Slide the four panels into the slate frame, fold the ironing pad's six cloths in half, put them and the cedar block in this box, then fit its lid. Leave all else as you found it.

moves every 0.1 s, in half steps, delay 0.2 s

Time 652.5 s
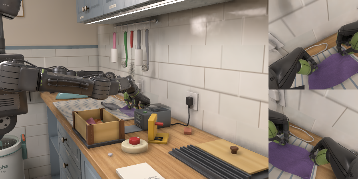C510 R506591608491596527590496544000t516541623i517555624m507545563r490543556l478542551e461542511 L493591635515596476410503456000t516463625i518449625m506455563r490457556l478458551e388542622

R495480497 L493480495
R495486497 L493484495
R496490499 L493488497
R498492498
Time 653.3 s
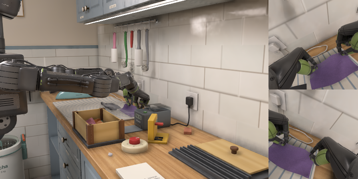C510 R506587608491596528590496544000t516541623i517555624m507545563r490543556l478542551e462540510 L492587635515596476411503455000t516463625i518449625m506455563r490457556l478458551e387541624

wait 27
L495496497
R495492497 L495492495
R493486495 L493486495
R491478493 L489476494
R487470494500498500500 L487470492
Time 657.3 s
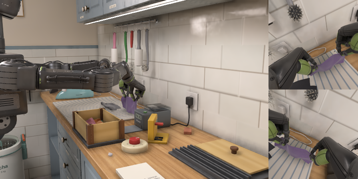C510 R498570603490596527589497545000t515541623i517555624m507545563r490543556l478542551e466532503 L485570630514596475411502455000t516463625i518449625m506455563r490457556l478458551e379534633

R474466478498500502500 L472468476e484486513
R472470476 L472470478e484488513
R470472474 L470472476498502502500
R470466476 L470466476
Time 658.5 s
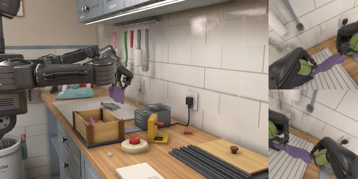C510 R483554591488596526590499544000t515541623i517555624m507545563r490543556l478542551e468524492 L470554618512596473410499456000t516463625i518449625m506455563r490457556l478458551e369527640

hold
hold
hold
hold
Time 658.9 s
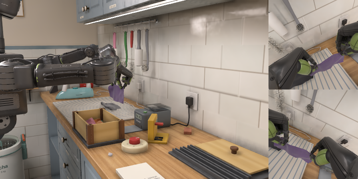C510 R482554591488596525590499545000t515541623i517555624m507545563r490543556l478542551e468524492 L469554618512596473410499456000t516463625i518449625m506455563r490457556l478458551e369527640

R496498499
hold
hold
hold
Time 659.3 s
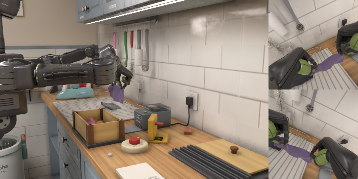C510 R482554591488596525589499545000t515541623i517555624m507545563r490543556l478542551e468524492 L469554618512596473410499456000t516463625i518449625m506455563r490457556l478458551e369527640

hold
hold
hold
hold
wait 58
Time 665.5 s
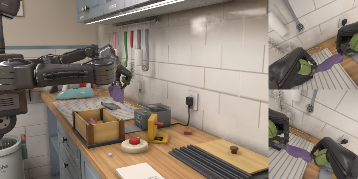C510 R482554591488596525589499545000t514541622i517555624m507545563r490543556l478542551e468524492 L469554618512596473410499456000t516463625i518449625m506455563r490457556l478458551e369527640

hold
hold
hold
hold
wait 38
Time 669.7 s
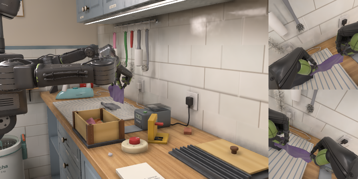C510 R482554591488596525589499545000t514541622i517555624m507545563r490543556l478542551e468524492 L469554618512596473410499456000t516463625i518449625m506455563r490457556l478458551e369527640

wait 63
R497496492 L497496492
R496492486 L494492487
R492488477 L492488477
R489486469 L489486469500498498500
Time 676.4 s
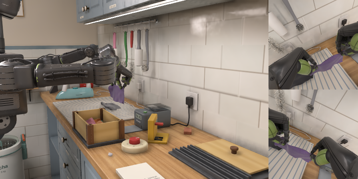C510 R482554590488596525590499545000t514541622i517555624m507545563r490543556l478542551e468524491 L469553616512596473410499456000t516463625i518449625m506455563r490457556l478458551e369527640

R488484461498500500500 L488484461
R487482457 L485482460e504488497
R485480456 L485482456e504488497
R485480456 L485482456498500500500e509490494
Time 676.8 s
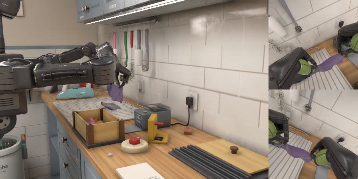C510 R480551582488596525590500545000t514541622i517555624m507545563r490543556l478542551e469523484 L467550609513595473411500455000t516463625i518449625m506455563r490457556l478458551e369525640

R487480456500500498500 L485482456e509490494
R487482456 L485482456e507488495
R485486456498500500500 L485484454
R485490456496498503500 L485490454498500502500
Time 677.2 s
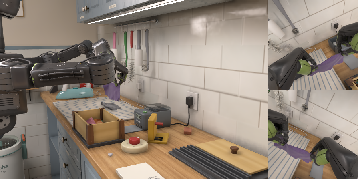C510 R477547571489596525590499544000t514541622i517555624m507545563r490543556l478542551e469521475 L463546598513595473411499455000t516463625i518449625m506455563r490457556l478458551e370523639

R485490454497498505500 L487492454496500503500
R485494454497500505500 L485496454496502503500
R485498454 L485498454499502504500
R485498454497500505500 L485498456499500504500
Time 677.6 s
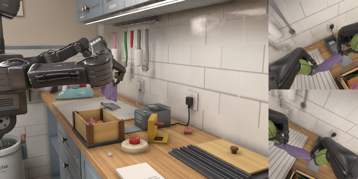C510 R474545563486596523589502545000t514541622i517555624m507545563r490543556l478542551e468521467 L461546589511595471411497455000t516463625i518449625m506455563r490457556l478458551e373522637

R485498454 L485496454497500505500
R485496454497500505500 L485496454
R485496454497500505500 L485498454496500503500
R483496456497500505500 L483498456497500505500
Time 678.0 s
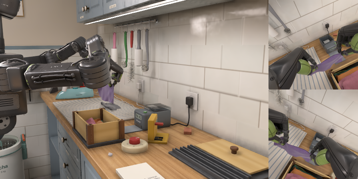C510 R471546552484596521589505544000t514541622i517555624m507545563r490543556l478542551e466521458 L458545579508595469411494456000t516463625i518449625m506455563r490457556l478458551e377520634

R483498456497500505500 L483498454497500505500
R485498454496498503500 L485496454
R485498454497498505500 L485496454499500504500
R483496454497500505500 L485498456497500505500
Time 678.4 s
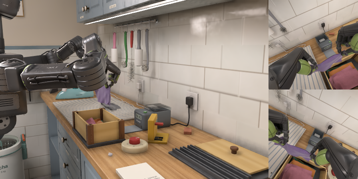C510 R468545542481596519589509545000t514541622i517555624m507545563r490543556l478542551e463522449 L455545569506594467411490455000t516463625i518449625m506455563r490457556l478458551e382519630

R483496456497500505500 L485498456497500505500e518492483
R485496456 L483498454497500505500e519486479
R485498456497500505500 L483496456
R483498456497500505500 L483498456496500503500
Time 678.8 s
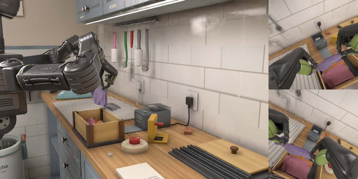C510 R465545532478596517589512545000t513541622i517555624m507545563r490543556l478542551e458522440 L452545559503594466411486456000t516463625i518449625m506455563r490457556l478458551e386517626

R483498456496500503500 L483500456497500505500
R484504460496500503500 L484504460
R481516469 L481516469
R480528479 L478528479498500500500
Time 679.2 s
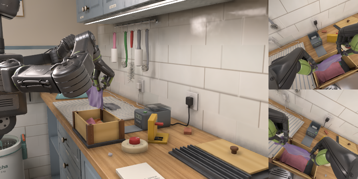C510 R462546522476596515588516544000t513541622i517555624m507545563r490543556l478542551e453523432 L449546549500593464412483456000t516462625i518449625m506455563r490457556l478458551e390516621

R480536487 L480536487
R480538491 L480540491
R483534493 L483538493
R487530496 L489532496
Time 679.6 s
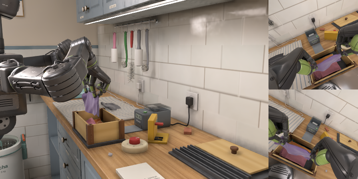C510 R458554518475596515588516544000t513541622i517555624m507545563r490543556l478542551e449525426 L445554545500593463412483456000t516462625i518449625m506455563r490457556l478458551e391520621

R491522497 L491522497
R494512499 L494514499
R496504501
L496500501
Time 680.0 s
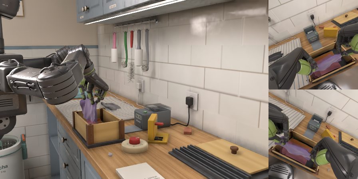C510 R456559518475596515588516544000t513541622i517555624m507545563r490543556l478542551e447526424 L443560544500593463412482456000t516462625i518449625m506455563r490457556l478458551e391524621

hold
hold
hold
R496498501
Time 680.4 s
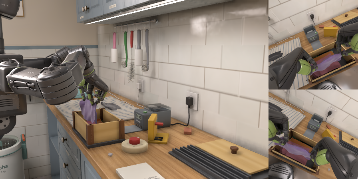C510 R456559518475596515588516544000t513541622i517555624m507545563r490543556l478542551e447526424 L443560544500593463412482456000t516462625i518449625m506455563r490457556l478458551e391524621

L498498502
hold
L496498503
hold
hold
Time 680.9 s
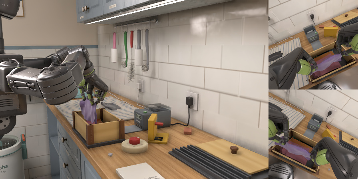C510 R456559518475596515588516544000t513541622i517555624m507545563r490543556l478542551e447526424 L443560545500593463412483456000t516462625i518449625m506455563r490457556l478458551e391524621

hold
hold
hold
hold
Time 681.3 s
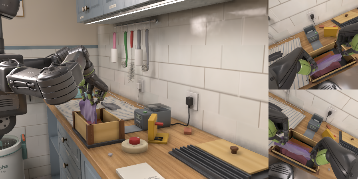C510 R456559518475596515588516544000t513541622i517555624m507545563r490543556l478542551e447526424 L443560545500593463412482456000t516462625i518449625m506455563r490457556l478458551e391524621

hold
hold
hold
hold
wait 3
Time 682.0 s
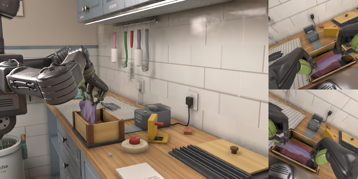C510 R456559518475596515588516544000t513541622i517555624m507545563r490543556l478542551e447526424 L443560545500593463412482456000t516462625i518449625m506455563r490457556l478458551e391524621

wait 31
R498502500 L498502500
R496506499 L496504499
R496508499 L496506499
R496508499 L496508499
R496508499 L496510499
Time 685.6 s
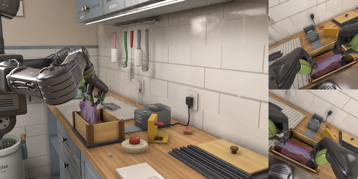C510 R456560517475596515588516544000t513541622i517555624m507545563r490543556l478542551e446526424 L443560544500593463412482456000t516462625i518449625m506455563r490457556l478458551e391525621

R496508499 L494510499
R496508499 L494508499
R496508499500500502500 L496508499
R496508499 L496508499
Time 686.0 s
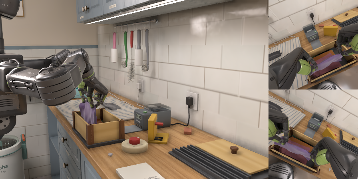C510 R456563517475596515588516544000t513541622i517555624m507545563r490543556l478542551e445527423 L443563544500593463412482456000t516462625i518449625m506455563r490457556l478458551e391526621

R496510499 L495508497
R496510501 L496508499
R498508500 L498508500
R498508500 L498508502
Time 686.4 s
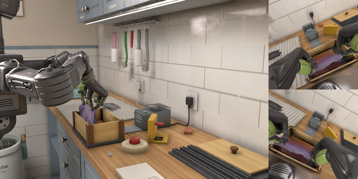C510 R456565517474595515588517544000t513541622i517555624m507545563r490543556l478542551e445527422 L442565543500593463412483456000t516462625i518449625m506455563r490457556l478458551e391528621

R498508502 L500508500
R498508502 L500508500500502500500
R500508502 L500508502502502500500
R502508502500502498500 L501508504e500496500
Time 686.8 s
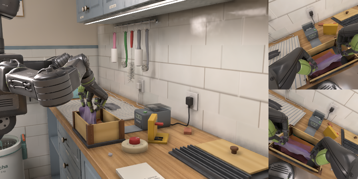C510 R456568517474595515588517544000t513541622i517555624m507545563r490543556l478542551e445527422 L443568543500593463412482456000t516462625i518449625m506455563r490457556l478458551e391529621

R503508504 L503506504
R503508504500500498500 L503506504500498498500
R503508504 L503506504501500496500
R503506506502500498500 L503504504
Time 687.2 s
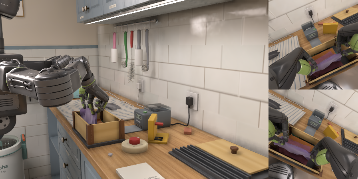C510 R457570517475596515588516544000t513541622i517555624m507545563r490543556l478542551e445528423 L444570544500593464412483456000t516462625i518449625m506455563r490457556l478458551e391529621

R503504506502500498500 L503504504502500498500
R505504505499500496500 L503506504501500496500
R505506505 L503504504
R503506504502500498500 L503504504501500496500
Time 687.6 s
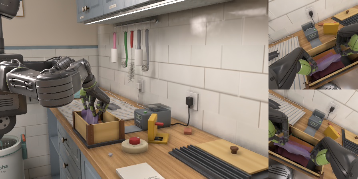C510 R459572518477596515589514544000t513541622i517555624m507545563r490543556l478542551e446528423 L445571545502594465411486456000t516462625i518449625m506455563r490457556l478458551e391530621

R503506504501500496500 L505504503501498496500
R503506504501500496500 L503504504501500496500
R505504503501500496500 L503504504501500496500
R505504503501500494500 L505504503503500493500
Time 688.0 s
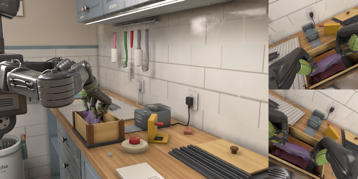C510 R460574519479596516589512544000t513541622i517555624m507545563r490543556l478542551e446529424 L447573546505594466411489456000t516463625i518449625m506455563r490457556l478458551e391531622

R505504505501500494500 L505504503503500493500
R503506506501500496500 L503504504501500494500
R503506504501500496500 L503504504501500494500
R505504503501500494500 L503504506503500493500
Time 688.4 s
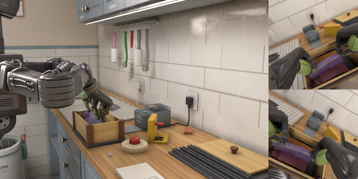C510 R462575520482597517589509544000t513541622i517555624m507545563r490543556l478542551e446529424 L448574546509594468410494456000t516463625i518449625m506455563r490457556l478458551e390532622

R505504503501500494500 L503504504503500493500
R503506506501500494500 L503504504503500493500
R503506506501500494500 L503504504
R503506504503500493500 L503504504501500496500
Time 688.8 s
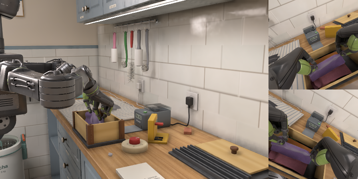C510 R464577521486597518590504544000t513541622i517555624m507545563r490543556l478542551e446530424 L450575547513594470410499456000t516463625i518449625m506455563r490457556l478458551e390533622

R503506504503500493500 L505504503501500494500
R503506504501500494500 L503504504503500493500
R503506504501500494500 L503506504503500493500
R503508504501500494500 L503506504501500494500
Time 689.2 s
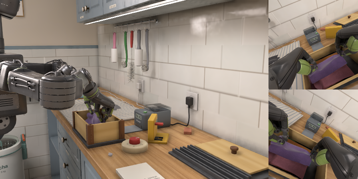C510 R465578521490598519590500544000t513541622i517555624m507545563r490543556l478542551e447531424 L451577548516594471410502456000t516463625i518449625m506455563r490457556l478458551e390534622

R503508504503500493500 L503506504501498494500
R503506504503500493500 L503504504503498493500
R500506502501500494500 L502504502503500493500
R501506504501500494500 L503506504
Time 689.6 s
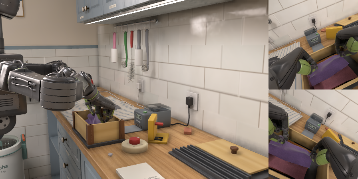C510 R466581522495598521589495544000t513541622i517555624m507545563r490543556l478542551e446531424 L453578549521594473411507455000t516463625i518449625m506455563r490457556l478458551e390535622

R501506504503500493500 L503504504501500496500
R501504504 L503502504501500496500
hold
R498498500 L498500500500500498500
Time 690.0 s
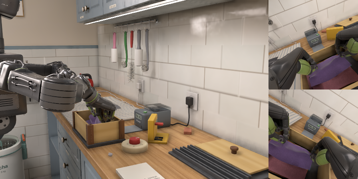C510 R467582523499598522589491544000t513541622i517555624m507545563r490543556l478542551e447532424 L454580549524594474411511456000t516463625i518449625m506455563r490457556l478458551e390536622

L496498501
R498498500
hold
hold
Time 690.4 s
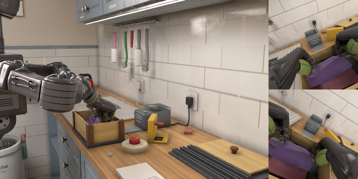C510 R467583523499598522589491544000t513541622i517555624m507545563r490543556l478542551e447532424 L454580549525593474411511456000t516463625i518449625m506455563r490457556l478458551e389537622

hold
R496498503
hold
hold
hold
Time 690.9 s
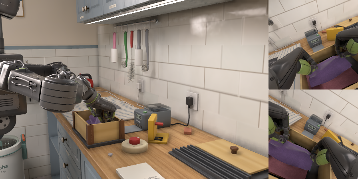C510 R467583523499598522589491544000t513541622i517555624m507545563r490543556l478542551e447532425 L454580549525593474411511456000t516463625i518449625m506455563r490457556l478458551e389537622

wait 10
Rt503511496 Lt501480493i502518492
Rt503505499i501494498m500500502r500499502l500499501 Lt501488496i501510496m500501503r500501502l500501501
Rt502494501i499504500m500499507r500498507l501498505 Lt500500498i499495499m500502507r500502506l501502505
Rt502488502i498510502m500499507r500498508l500499505 Lt499508499i497486500m500500508r500501506l500501505
Rt501487502i498511502r500499506l500499504 Lt499510500i497485500m500500506r500501504l500501504
Rt500492501i499507501m500500502r500500504 Lm500500505r500500502
Ri500502500m500500502l501500502 Lt500503500i499497500m500500502r500500502l500500502
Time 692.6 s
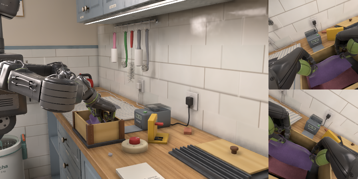C510 R467583523499598522589491544005t515533624i516561625m507544569r490540563l478540556e447532425 L454580549525593474411511456003t515466624i516441625m506456571r490459562l478460556e389537622

Rm500500502 Lm500500501r500500502l501500502
Rm500500502l501500502 Lr500500502
Rm500500502 Ll501500501
Lr500501501l500500501
Rm499500502 Lr500501501
hold
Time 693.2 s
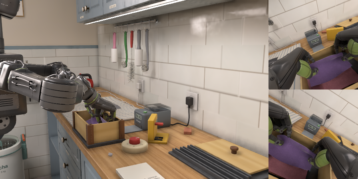C510 R467583523499598522589491544012t515528624i515565626m506544574r490540566l479539559e447532425 L454580549525593474411511456011t515471624i515435625m506456574r490460566l478461559e389537622

R498496500
R498492500 L498494500
R498486500 L498490500500500502500e504488497
R496480501 L498484500e505482495
R496474501500500502500 L498480500500500502500
R496468501 L498474502500500502500
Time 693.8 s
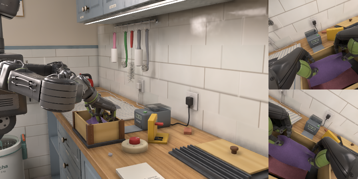C510 R467580523499598522589491544012t515528624i515565626m506544574r490540566l479539559e447532425 L454578549524594474411511456011t515471624i515435625m506456574r490460566l478461559e390534622

R498464502498500502500 L499468504501500504500
R498462502501500504500 L499466506501500504500
R499462504 L499464508501500504500
R499462504500500502500 L499464508501500504500
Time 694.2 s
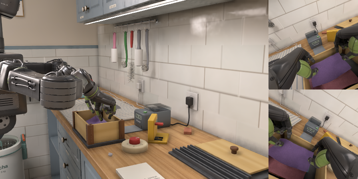C510 R467574523497598522589493544012t515528624i515565626m506544574r490540566l479539559e447530425 L454573550522594474411509456011t515471624i515435625m506456574r490460566l478461559e390531622

R499462504501500504500 L499464508
R501468504 L499470506500500502500
R498474502500500502500 L499474504501500504500
R498480502 L499480504
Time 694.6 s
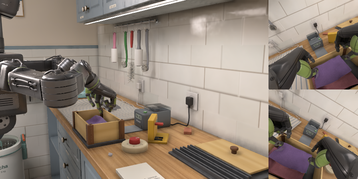C510 R468567524495597523590495544012t515528624i515565626m506544574r490540566l479539559e448529425 L455566551520595475411507456011t515471624i515435625m506456574r490460566l478461559e390527623

R498486502 L498486502e498486502
R498492502
hold
hold
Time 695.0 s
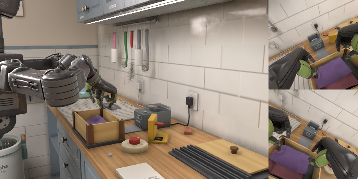C510 R468563524494597523590495544012t515528624i515565626m506544574r490540566l479539559e448528426 L455563552518595475410505456011t515471624i515435625m506456574r490460566l478461559e390524623

Ri500501500 L496498503t500501500i500499500
R493496509 L493498509
R491496518t500498500i499502500e515494516 L491496520t500503500i500497500
R487494530500500502500 L489494532500500502500i500498500
R483494543t500495500i500504500 L485494545t500505500i500496500
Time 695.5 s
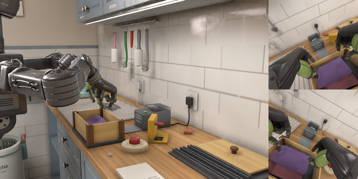C510 R468563526494597523590495544012t515528624i516566626m506544575r490540566l479539559e450528428 L454563553518595475410505456012t515472624i515434625m506456574r490460566l478461559e388524624

R480494554500500502500 L481496558501498504500
R477492560t500496500i500504500 L478494564t500505500i500494500
R476492563500500502500t500496500i499504500e542500572 L476492569500500502500i500496500
R476492563t500496500i499505500e537492577 L476492569499500504500t501505500i500495500
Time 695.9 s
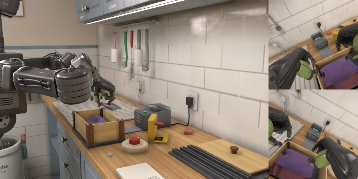C510 R464562535492597523590497544019t515523625i516570626m506544575r490540566l479539559e459529440 L452562564516596475411504455019t515477624i515430625m506456574r490460566l478461559e380524632

R476490563498498502500t500495500i500505500e533496578 L478492566
R476490563i500504500e528498576 L480490566500500502500t500505500i500495500
R476494563500500502500t500495500i500504500 L478496568501500504500t500504500
R478494562500500502500i500504500 L480494568501500504500t500505500i500495500
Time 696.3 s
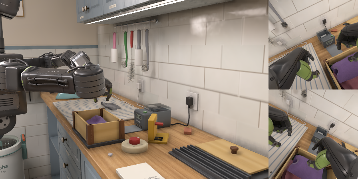C510 R459561549490597523589499545027t515518625i515576626m506544575r490540566l479539559e466528457 L447560579514596475411502455027t515482624i515424625m506456574r490460566l478461559e368524640

R482500564500500502500t501496500i500504500 L484500567501500504500
R486506565500500502500t501496500i500504500 L491506568t500504500i500496500e451500520
R492510566499500504500t500496500i500504500 L495512570499500504500e460506515
R496512565t500495500i500504500 L499512567t500504500i500496500e463508512
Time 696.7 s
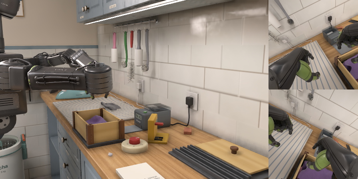C510 R456561563488597523589500545034t515513625i515581626m506544575r490540566l479539559e469528473 L444560594512596475411499455035t515488624i515419625m506456574r490460566l478461559e357525646

R496514563500500502500 L500514567501500504500
R496516561498500502500t500496500i500504500 L500516567501500504500t500504500i500496500
R496512563 L500514567
R496514565500500502500t500496500i500504500 L500514567498500502500t500504500i500496500
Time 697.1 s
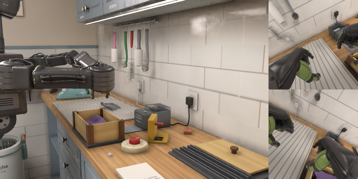C510 R455564578486597521589503545042t515508625i515585626m506544575r490540566l479539559e469529488 L444564609508596475411496455041t515492624i515414625m506456574r490460566l478461559e350526648

R498516563500500502500 L500514567499500504500
R498516563498500502500t500496500i500504500 L502514566t500504500i500497500
R498514563498500502500 L502512566500498502500i500498500
R498514561500502502500t500496500i500504500 L500514565501498504500t500504500i500496500
